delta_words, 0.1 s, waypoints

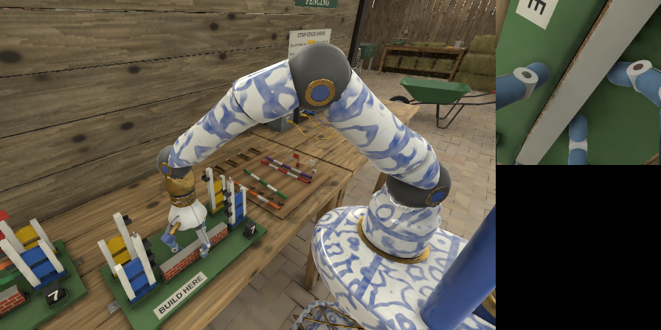R -140 512 420, 7 100 -6, -72 9 68, 56, tips 0 -36 147, 31 18 146, -32 18 146. Base. Camera 1407, 0 53 85, 100 0 0

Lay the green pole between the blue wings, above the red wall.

R up 26 close 1t500500500i500500500m501500500 B500500500
